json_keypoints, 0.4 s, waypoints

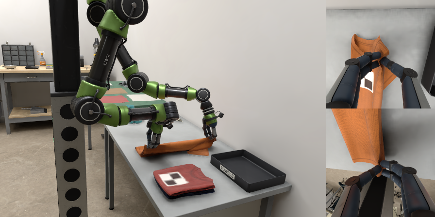R 243 -84 880, -15 24 -96, 1 -97 -24, 0, tips 0 -6 143, 12 8 145, -12 8 145. L 595 -80 877, 25 19 -95, 0 -98 -20, 0, tips 0 8 143, 12 -7 145, -12 -8 145. Base. Camera -172 -1111 1372, 41 87 -27, 91 -41 5
{"right": {"points": [261.3, -112.3, 995.7, 243.1, -74.4, 882.9, 243.3, -93.8, 878.1], "thumb": [0.0, -6.0, 143.4], "index": [11.5, 8.0, 145.0], "middle": [-11.5, 8.2, 144.7]}, "left": {"points": [565.5, -102.9, 991.2, 595.4, -89.4, 875.4, 595.5, -69.8, 879.4], "thumb": [0.0, 7.9, 142.9], "index": [11.5, -7.2, 144.7], "middle": [-11.5, -7.6, 145.2]}, "base": [0.0, 0.0, 0.000]}

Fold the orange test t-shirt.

{"right": {"points": [263.1, -158.4, 958.3, 243.1, -117.4, 846.8, 243.6, -136.8, 841.4], "thumb": [0.0, -0.4, 140.2], "index": [11.5, 3.3, 143.2], "middle": [-11.5, 3.5, 142.8]}, "left": {"points": [564.2, -147.0, 958.2, 595.0, -129.0, 843.2, 595.0, -109.6, 847.9], "thumb": [0.0, 3.3, 140.8], "index": [11.5, -2.7, 142.8], "middle": [-11.5, -3.5, 143.8]}, "base": [-0.1, 0.1, 0.000]}
